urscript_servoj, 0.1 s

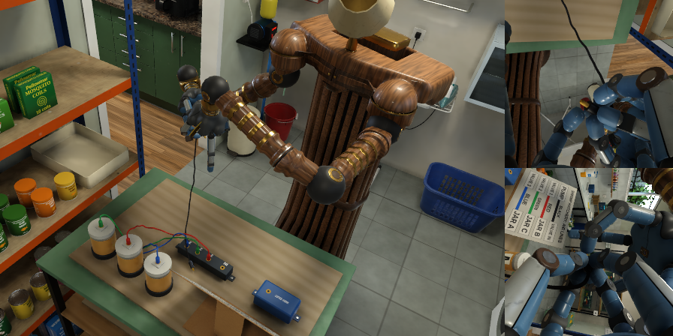R joints 78 42 -57 137 100 -69 25, 556 -190 499, 44 88 -20, 70 -19 69, 7, tips 0 -15 178, 13 0 179, 0 12 179, -15 -1 179. L joints 14 92 -69 95 109 -90 -123, 566 -172 484, -20 -38 -90, 89 -46 0, 24, tips 0 22 162, 125 0 173, 0 -22 163, -125 0 172. Torso joints 441. Base. Camera 1339 731 1364, -58 -50 -65, -71 69 11
servoj([1.3592, 0.7413, -0.9949, 2.3832, 1.7368, -1.2044, 0.4431]) # right
rq_move(245) # right
set_thumb([0.000, -0.015, 0.178]) # right
set_index([0.013, 0.000, 0.179]) # right
set_middle([0.000, 0.012, 0.179]) # right
set_ring([-0.015, -0.001, 0.179]) # right
servoj([0.2495, 1.6081, -1.1971, 1.6613, 1.8955, -1.5651, -2.1398]) # left
rq_move(223) # left
set_thumb([0.000, 0.022, 0.162]) # left
set_index([0.125, 0.000, 0.173]) # left
set_middle([0.000, -0.022, 0.163]) # left
set_ring([-0.125, 0.000, 0.172]) # left
set_torso([0.441])
set_base([0.000, 0.000, 0.0000])

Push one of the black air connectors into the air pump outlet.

servoj([1.3592, 0.7409, -0.9948, 2.3832, 1.7370, -1.2044, 0.4420]) # right
rq_move(255) # right
set_thumb([0.000, 0.004, 0.167]) # right
set_index([-0.016, 0.000, 0.160]) # right
set_middle([0.001, -0.016, 0.160]) # right
set_ring([0.014, 0.000, 0.160]) # right
servoj([0.2487, 1.6086, -1.1973, 1.6607, 1.8959, -1.5654, -2.1395]) # left
rq_move(215) # left
set_thumb([0.000, 0.026, 0.163]) # left
set_index([0.141, 0.000, 0.162]) # left
set_middle([0.000, -0.024, 0.163]) # left
set_ring([-0.135, 0.000, 0.166]) # left
set_base([0.000, 0.000, 0.0002])
